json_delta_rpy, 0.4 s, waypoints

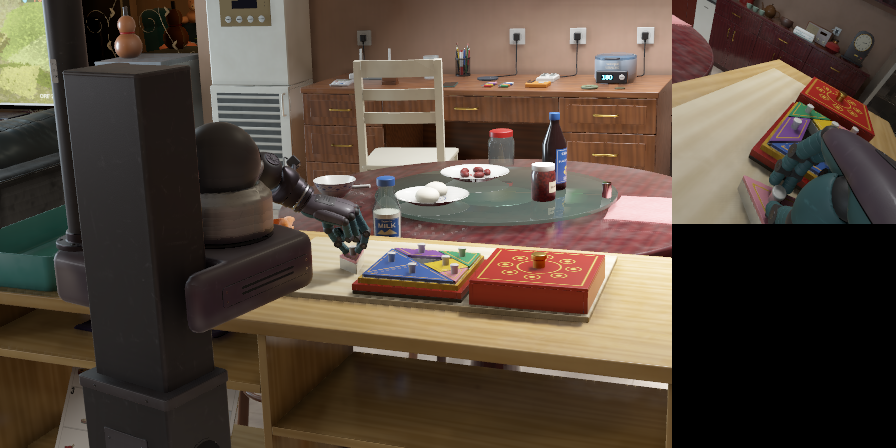R 625 191 59, 31 -11 -94, 37 -90 23, 13, tips 15 31 124, 24 59 125, 7 59 125, -10 40 66, -21 39 60. Base. Camera -996 -1000 639, 77 58 -26, 59 -80 -5

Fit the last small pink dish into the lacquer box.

{"arm": {"position": {"x": 0.1, "y": -0.2, "z": -1.2}, "grip": 0.00, "thumb": {"thumb_x": 0.0, "thumb_y": 6.1, "thumb_z": 0.0}, "index": {"index_x": -0.7, "index_y": -4.2, "index_z": -0.6}, "middle": {"middle_x": 0.1, "middle_y": -4.1, "middle_z": -0.5}, "ring": {"ring_x": 0.0, "ring_y": 0.1, "ring_z": 0.2}, "little": {"little_x": 0.5, "little_y": 0.7, "little_z": 0.2}}}
